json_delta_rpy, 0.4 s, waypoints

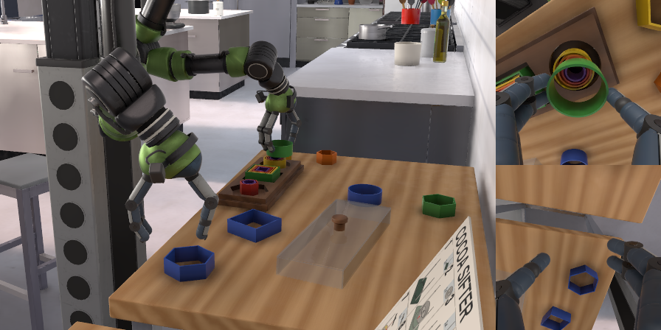R 289 -472 967, 0 1 -100, -96 -26 0, 68, tips 0 -43 145, 12 42 147, -12 42 147. L 266 275 908, 0 0 -100, 53 85 0, 64, tips 0 40 145, 12 -41 146, -12 -40 146. Base. Camera 653 -1268 1336, -28 91 -29, 96 30 0

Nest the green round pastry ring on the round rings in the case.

{"right": {"position": {"x": 0.2, "y": 0.0, "z": -0.1}, "grip": 0.55, "thumb": {"thumb_x": 0.0, "thumb_y": -0.2, "thumb_z": 0.0}, "index": {"index_x": 0.0, "index_y": 0.8, "index_z": 0.0}, "middle": {"middle_x": 0.0, "middle_y": 0.3, "middle_z": 0.0}}, "left": {"position": {"x": -12.5, "y": 0.2, "z": -3.1}, "rotation": {"roll": 0.0, "pitch": 0.2, "yaw": 0.0}, "grip": 0.38, "thumb": {"thumb_x": 0.0, "thumb_y": -9.5, "thumb_z": -1.0}, "index": {"index_x": 0.0, "index_y": 7.7, "index_z": -0.8}, "middle": {"middle_x": 0.0, "middle_y": 7.8, "middle_z": -0.9}}}
